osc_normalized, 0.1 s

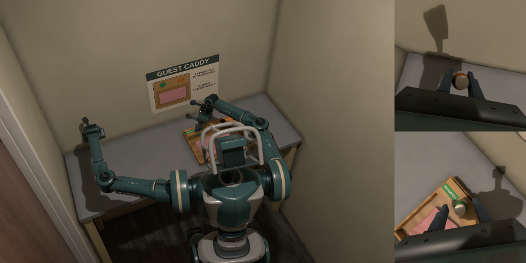R 600 73 78, 9 37 -93, 97 -23 1, 56. L 538 637 109, 51 14 -85, 25 -97 -1, 31. Base. Camera -817 216 1589, 67 -7 -74, -12 -99 -2

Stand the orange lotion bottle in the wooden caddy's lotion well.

[-0.025, -0.084, 0.080, 0.000, 0.000, 0.000, -0.02, 0.009, -0.090, 0.101, -0.001, -0.001, -0.022, 0.54, 0.000, 0.000, 0.000]
